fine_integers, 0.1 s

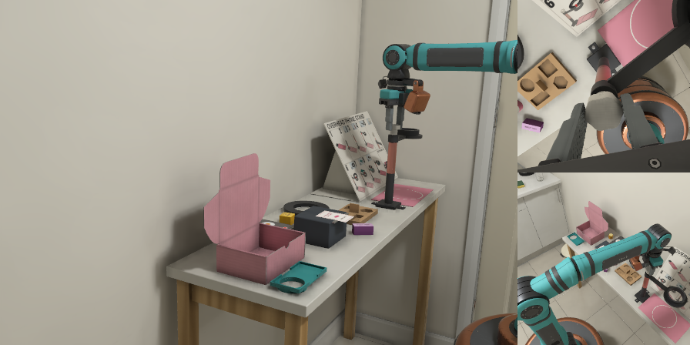R 590 111 276, 0 0 -100, -2 -100 0, 38. Camera -632 1549 558, 79 -57 -24, -58 -81 2
58951,11110,27592,-31392,246,-13,3824

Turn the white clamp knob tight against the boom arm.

58954,11119,27576,-31353,1756,-1,3273
